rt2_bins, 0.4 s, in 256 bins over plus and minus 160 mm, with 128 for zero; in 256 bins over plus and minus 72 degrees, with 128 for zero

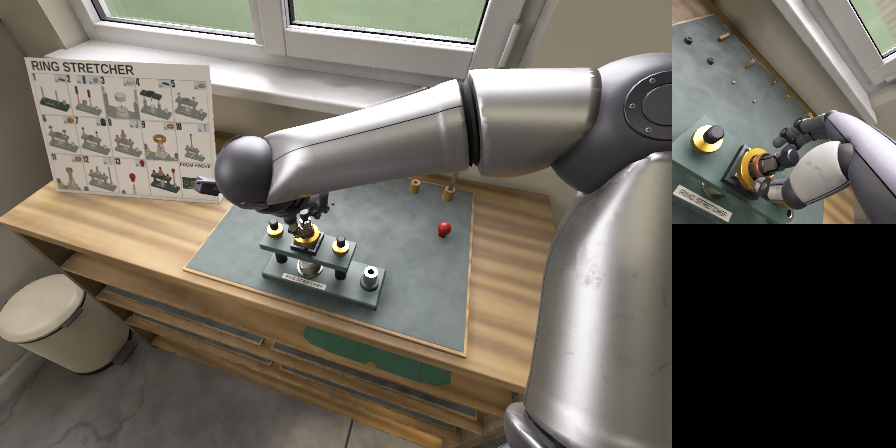R 465 -40 963, 1 0 -100, 77 -64 1, 35, tips 13 16 104, 20 64 105, 5 63 105, -8 35 50. Base. Head -12 49. Camera 128 -17 1337, 65 -14 -75, -21 -98 0

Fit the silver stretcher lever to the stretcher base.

0 129 126 158 128 128 128 139 128 128 128 128 128 128 128 128 128 128 127 132 128 128 128 128 128
